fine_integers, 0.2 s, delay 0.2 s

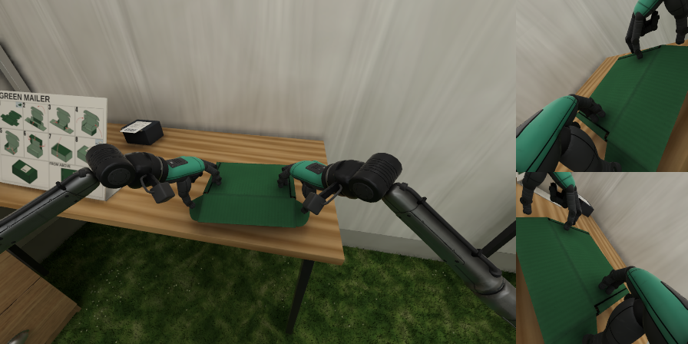R 573 -92 861, 27 11 -96, 80 53 29, 72, tips 15 3 124, 23 91 125, 6 91 125, -10 41 66, -21 39 60. L 586 140 862, 23 -14 -96, -76 59 -27, 72, tips 15 -3 125, 24 -90 125, 6 -90 126, -10 -40 66, -21 -39 59. Base. Head 0 21. Camera 206 0 1202, 81 0 -59, 0 -100 0
57290,-9184,86103,14033,25774,3373,7229,1544,325,12427,2350,9054,12545,608,9054,12543,-950,4061,6639,-2127,3926,5986,58584,13952,86240,-13096,26704,-3460,7227,1503,-312,12459,2369,-9039,12529,630,-9038,12562,-990,-3991,6572,-2115,-3900,5936,0,0,0,-11,3750

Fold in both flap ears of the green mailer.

58222,-9919,85197,10718,25899,5206,7230,1529,335,12429,2350,9019,12546,678,9059,12495,-951,4063,6652,-2109,3927,5991,59676,14606,85496,-9450,26942,-5203,7244,1515,-299,12458,2371,-9023,12530,563,-9010,12516,-997,-3983,6569,-2083,-3898,5935,-1,-8,-1,17,3776
